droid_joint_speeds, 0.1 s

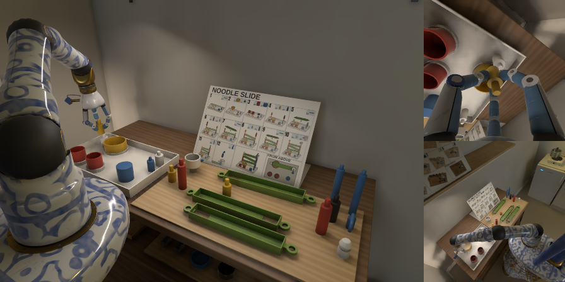R joints -56 59 -22 62 17 58 37, 518 426 112, 12 0 -99, 99 -1 12, 22, tips 0 -19 146, 16 9 146, -17 9 146. Torso joints 572. Base. Camera -151 -484 554, 78 45 -44, 50 -87 0

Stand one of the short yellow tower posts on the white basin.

[0.07, 0.15, 0.01, -0.31, 0.00, 0.15, 0.03, 0.95, 0.000, 0.000, 0.000, 0.000, 0.000, 0.000, 0.000, 0.000, 0.000, 0.000, 0.000, 0.000, 0.00]
